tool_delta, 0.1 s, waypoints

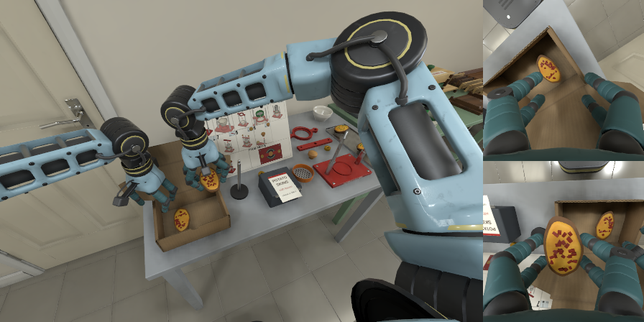R -89 403 345, 11 99 4, -93 11 -36, 46, tips 19 -33 131, 19 29 131, -19 29 131, -19 -31 131. L -238 449 306, -4 100 3, -97 -5 25, 56, tips 19 36 131, 19 -36 131, -19 -36 131, -19 36 131. Base. Head -22 44. Camera 607, 0 70 72, 100 0 0

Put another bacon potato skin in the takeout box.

R490533561499499498486t500503500i500494499m500495499r500505499 L510521476504498538501t500499500i500500500m500500500r500500500 B500500500 E503500
